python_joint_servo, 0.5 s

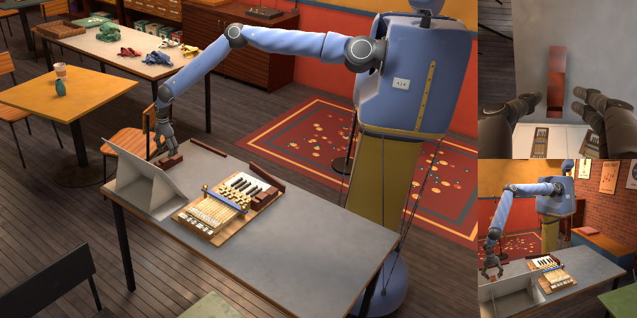R joints 39 97 -94 58 -42 30 0, 207 -1139 102, 0 1 -100, 42 91 1, 54, tips 0 -39 177, 15 38 178, -15 37 178. Torso joints 860. Base. Camera 1926 -308 1293, -81 -20 -55, -26 97 2
arm.servo_j([0.682, 1.693, -1.635, 1.019, -0.735, 0.531, -0.008])
arm.gripper.move(0.054)
arm.move_thumb(0.000, -0.039, 0.177)
arm.move_index(0.015, 0.038, 0.178)
arm.move_middle(-0.015, 0.037, 0.178)
torso.move(0.860)
base.move(0.000, 0.000, 0.000)

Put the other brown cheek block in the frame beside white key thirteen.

arm.servo_j([0.675, 1.680, -1.653, 1.003, -0.710, 0.544, 0.003])
